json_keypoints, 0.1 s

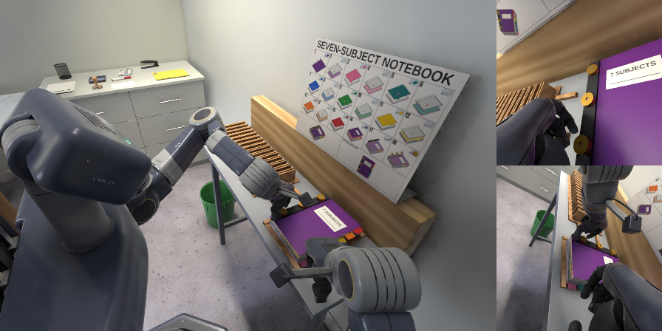R 369 -148 114, 0 0 -100, 46 89 0, 19, tips 17 24 106, 17 70 108, 6 44 74, -10 41 66, -21 39 60. L 452 79 50, 0 0 -100, -87 -50 0, 18, tips 17 -24 106, 17 -70 108, 6 -44 74, -10 -40 66, -22 -39 60. Base. Camera 133 -320 594, 37 71 -60, 88 -47 -1
{"right": {"points": [368.3, -147.4, 234.5, 359.7, -164.9, 114.5, 377.4, -130.7, 114.5], "thumb": [17.2, 23.6, 106.5], "index": [17.3, 70.4, 107.7], "middle": [6.3, 43.8, 73.9], "ring": [-9.8, 40.6, 65.9], "little": [-21.2, 38.7, 59.7]}, "left": {"points": [451.3, 78.4, 169.5, 435.1, 69.2, 49.4, 468.3, 88.2, 49.6], "thumb": [17.4, -23.8, 106.3], "index": [16.8, -70.4, 108.1], "middle": [6.0, -43.6, 74.1], "ring": [-10.2, -39.9, 66.0], "little": [-21.6, -39.3, 59.6]}, "base": [0.0, 0.0, 0.000]}

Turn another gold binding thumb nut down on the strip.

{"right": {"points": [368.2, -147.2, 234.7, 359.7, -164.6, 114.7, 377.3, -130.6, 114.7], "thumb": [17.2, 23.7, 106.4], "index": [17.2, 70.5, 107.6], "middle": [6.3, 43.8, 74.0], "little": [-20.9, 38.6, 59.7]}, "left": {"points": [451.4, 78.1, 165.0, 435.6, 67.9, 44.9, 467.8, 89.1, 45.1], "index": [16.5, -71.1, 108.3], "middle": [5.8, -43.6, 73.3], "ring": [-10.3, -39.9, 66.0], "little": [-21.0, -39.3, 59.1]}}
